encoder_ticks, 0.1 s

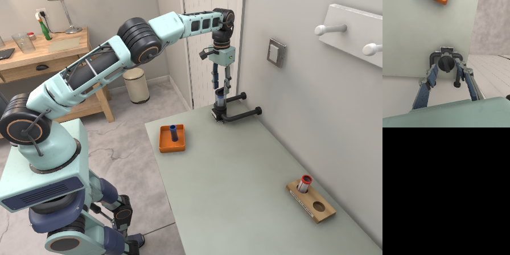R joints 1 65 42 45 -38 80 -170, 685 161 171, 0 -1 -100, -30 95 0, 54. Torso joints 440. Base. Camera 304 -581 697, 21 71 -67, 93 -36 -8
2057,2787,2527,2556,1612,2964,119,54,440,0,0,2048

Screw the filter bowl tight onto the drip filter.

2057,2787,2527,2557,1612,2963,119,14,440,0,0,2048
